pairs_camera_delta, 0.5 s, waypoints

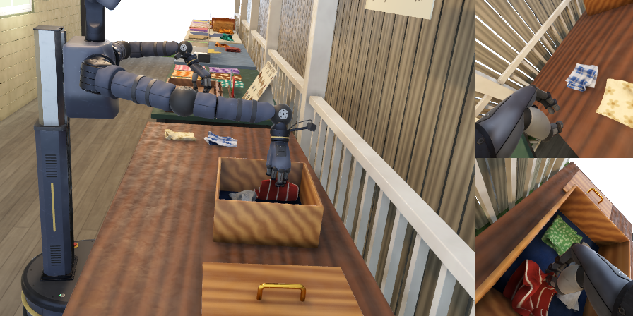R 140 81 1604, -9 79 60, 2 61 -79, 0, tips 16 37 124, 24 49 125, 6 48 125, -10 43 56, -22 42 51. L -178 -318 2369, -8 94 33, -91 -21 36, 21, tips 16 -29 124, 23 -65 125, 7 -65 125, -10 -40 66, -21 -39 60. Base. Camera 686, 8 -94 -33

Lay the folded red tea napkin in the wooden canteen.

R: position x=-2 y=+22 z=-2 rotation rx=-0.9 ry=-0.2 rz=-0.2 thumb thumb_x=+1 thumb_y=+16 thumb_z=-6 index index_x=-3 index_y=-10 index_z=-4 middle middle_x=+0 middle_y=-6 middle_z=-4 ring ring_x=+0 ring_y=-1 ring_z=+0 little little_x=+0 little_y=+0 little_z=+0 | L: position x=+0 y=+0 z=+0 grip=+1 index index_x=+0 index_y=+0 index_z=+0 middle middle_x=+0 middle_y=+0 middle_z=+0 little little_x=+0 little_y=+0 little_z=+0
